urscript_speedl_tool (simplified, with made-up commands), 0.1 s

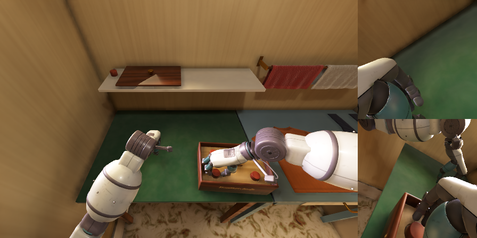R 163 583 249, -2 100 0, -98 -2 22, 38, tips 21 28 153, 30 87 155, 6 86 155. L -118 633 393, -1 100 1, 5 1 -100, 17, tips 21 -39 153, 30 -76 154, 6 -77 154. Base. Head 0 46. Camera 683, 0 72 70, 100 0 0

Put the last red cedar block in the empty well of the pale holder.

right: speedl(in_tool([0.000, 0.001, -0.040, 0.00, 0.00, 0.00]), a=5)
right: rq_move(174)
right: set_thumb([0.000, 0.000, 0.000])
right: set_index([0.000, 0.000, 0.000])
right: set_middle([0.000, 0.000, 0.000])
left: speedl(in_tool([0.000, 0.000, 0.000, 0.00, 0.00, 0.00]), a=5)
left: rq_move(218)
left: set_thumb([0.000, 0.000, 0.000])
left: set_index([0.000, 0.000, 0.000])
left: set_middle([0.000, 0.000, 0.000])
set_base([0.000, 0.000, 0.00])
set_head([0.00, 0.00])
